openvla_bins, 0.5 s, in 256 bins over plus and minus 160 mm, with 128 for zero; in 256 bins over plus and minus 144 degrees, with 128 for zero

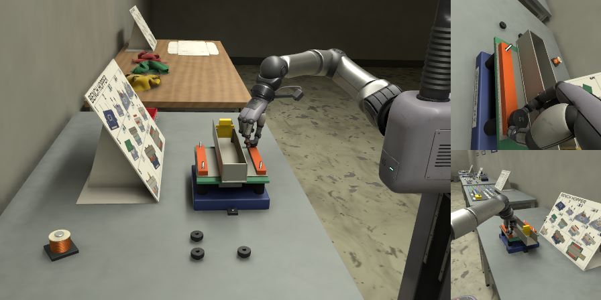R 71 -20 1146, -3 92 40, -63 29 -72, 10, tips 13 24 104, 12 56 105, 5 37 54, -8 34 48. Base. Camera 522, 4 -92 -38

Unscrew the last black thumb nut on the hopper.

128 128 126 130 77 107 0 128 132 125 129 124 125 128 129 127 128 129 127 128 128 128
